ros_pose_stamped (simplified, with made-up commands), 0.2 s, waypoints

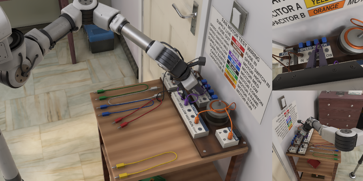R 844 -247 885, 59 -19 -78, -31 -95 0, 10. Base. Camera 80 -944 1802, 41 61 -68, 83 -56 -1
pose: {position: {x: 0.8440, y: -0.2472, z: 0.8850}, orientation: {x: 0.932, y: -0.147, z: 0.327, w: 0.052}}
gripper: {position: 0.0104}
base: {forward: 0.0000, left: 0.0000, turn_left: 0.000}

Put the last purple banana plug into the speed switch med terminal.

pose: {position: {x: 0.8442, y: -0.2469, z: 0.8704}, orientation: {x: 0.932, y: -0.147, z: 0.328, w: 0.050}}
gripper: {position: 0.0005}
base: {forward: -0.0001, left: 0.0004, turn_left: 0.000}
